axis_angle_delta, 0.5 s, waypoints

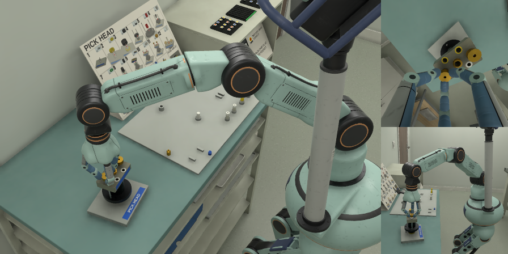R 358 536 165, 0 2 -100, -74 -68 -1, 19, tips 0 -17 146, 15 9 146, -15 9 146. Base. Camera -285 889 1041, 49 -52 -70, -72 -69 1

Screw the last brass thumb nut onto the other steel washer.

position: 0.0 0.0 -0.4; rotation: 0.02 -0.01 -1.00 2.0; gripper: 0.4; thumb: 0.0 0.8 -0.3; index: -1.0 -0.6 -0.5; middle: 1.0 -0.5 -0.5
base: 0.0 0.0 0.0
